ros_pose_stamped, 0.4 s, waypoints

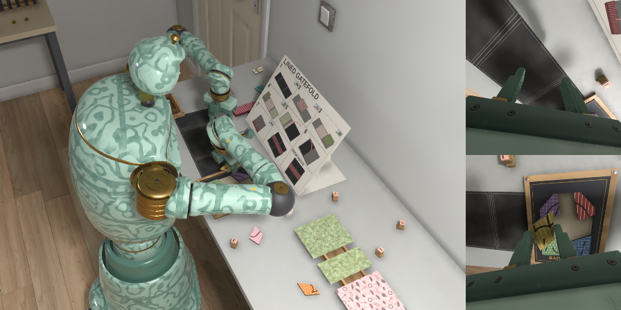R 342 30 86, 16 19 -97, 41 -91 -11, 36. L 352 244 83, -1 -1 -100, 73 -68 0, 60. Base. Camera 115 -1024 1270, 15 67 -73, 98 -21 1
right_pose: {position: {x: 0.3421, y: 0.0296, z: 0.0863}, orientation: {x: -0.971, y: -0.203, z: -0.101, w: 0.077}}
right_gripper: {position: 0.0359}
left_pose: {position: {x: 0.3517, y: 0.2441, z: 0.0833}, orientation: {x: 0.916, y: 0.400, z: -0.005, w: 0.001}}
left_gripper: {position: 0.0599}
base: {forward: 0.0000, left: 0.0000, turn_left: 0.000}

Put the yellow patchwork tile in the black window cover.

right_pose: {position: {x: 0.3423, y: 0.0291, z: 0.0865}, orientation: {x: -0.971, y: -0.203, z: -0.101, w: 0.077}}
right_gripper: {position: 0.0319}
left_pose: {position: {x: 0.3519, y: 0.2435, z: 0.0834}, orientation: {x: 0.916, y: 0.400, z: -0.005, w: 0.001}}
base: {forward: -0.0014, left: 0.0762, turn_left: -0.187}
